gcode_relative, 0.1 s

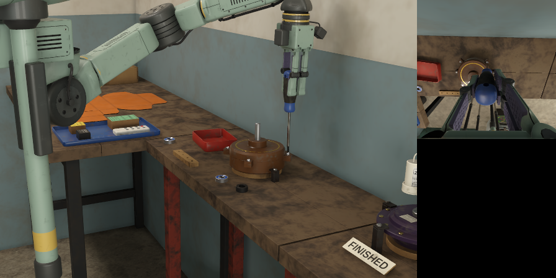R 694 -300 1023, -2 2 -100, -35 -94 -1, 31. Base. Camera -400 -1068 1282, 69 66 -28, 69 -72 0

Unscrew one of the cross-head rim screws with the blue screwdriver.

G91 G1 X0.0 Y-0.3 Z0.4 A0.0 B0.0 C-12.2 S21.6
